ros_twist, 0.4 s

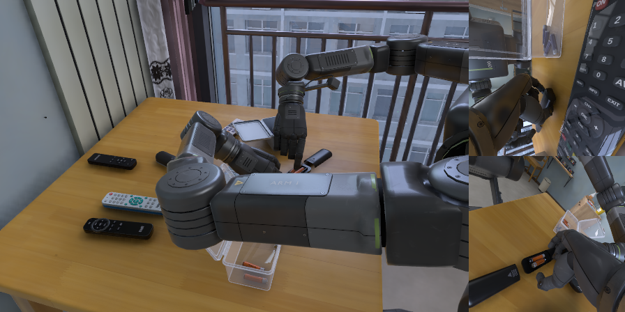R 445 -29 44, -8 12 -99, -59 80 14, 42, tips 15 8 118, 15 85 118, 7 43 74, -10 40 66, -21 39 60. L 453 54 11, -7 -64 -76, 99 -11 0, 13, tips 13 -33 122, 14 -77 123, 6 -45 63, -10 -43 56, -22 -42 51. Base. Camera 51 588 573, 57 -58 -58, -74 -67 -5

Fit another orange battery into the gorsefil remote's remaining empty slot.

right_twist: {linear: {x: 0.001, y: 0.001, z: 0.006}, angular: {x: 0.05, y: 0.04, z: -0.68}}
right_gripper: {position: 0.041}
right_thumb: {thumb_x: 0.000, thumb_y: 0.000, thumb_z: 0.000}
right_index: {index_x: 0.000, index_y: 0.000, index_z: 0.000}
right_middle: {middle_x: 0.000, middle_y: 0.000, middle_z: 0.000}
right_ring: {ring_x: 0.000, ring_y: 0.000, ring_z: 0.000}
right_little: {little_x: 0.000, little_y: 0.000, little_z: 0.000}
left_twist: {linear: {x: 0.000, y: 0.000, z: 0.000}, angular: {x: 0.00, y: 0.00, z: 0.00}}
left_gripper: {position: 0.000}
left_thumb: {thumb_x: 0.000, thumb_y: 0.000, thumb_z: 0.000}
left_index: {index_x: 0.000, index_y: 0.000, index_z: 0.000}
left_middle: {middle_x: 0.000, middle_y: 0.000, middle_z: 0.000}
left_ring: {ring_x: 0.000, ring_y: 0.000, ring_z: 0.000}
left_little: {little_x: 0.000, little_y: 0.000, little_z: 0.000}
cmd_vel: {linear: {x: 0.000, y: 0.000}, angular: {z: 0.000}}
